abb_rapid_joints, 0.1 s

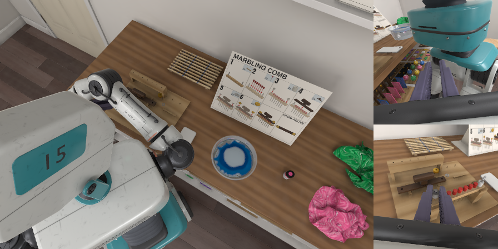R joints 111 -15 -134 73 -70 111 160, 445 -148 122, -2 -87 -49, -100 2 0, 14. L joints 79 57 -106 105 -25 79 70, 234 114 94, -70 -67 -25, -69 72 1, 17. Torso joints 296. Base. Camera -125 -171 993, 34 -20 -92, -51 -86 0
T_ROB_R: MoveAbsJ [111.1,-15.1,-134.2,72.9,-69.9,111.0,159.7], vmax, fine, tool0;
T_ROB_R: g_MoveTo 14.4;
T_ROB_L: MoveAbsJ [78.5,57.2,-105.8,105.5,-25.2,79.5,69.6], vmax, fine, tool0;
T_ROB_L: g_MoveTo 17.5;
Set_torso [296.5];
Set_base [0.0,0.0,0.0];

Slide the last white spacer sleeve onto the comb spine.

T_ROB_R: MoveAbsJ [109.5,-15.5,-134.8,72.2,-70.4,110.2,160.2], vmax, fine, tool0;
T_ROB_R: g_MoveTo 24.4;
